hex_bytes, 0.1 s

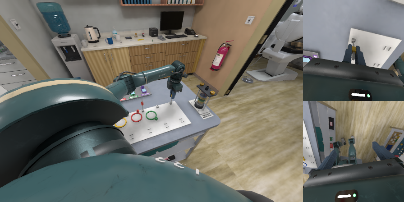R 388 186 -23, 0 100 0, 69 0 -72, 110. L 143 460 526, 0 100 0, 33 0 -94, 12. Base. Head 46 44. Camera 545, 0 69 72, 100 0 0

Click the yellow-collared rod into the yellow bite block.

8008008008008008000008008007C0800800800FFF800800800800800
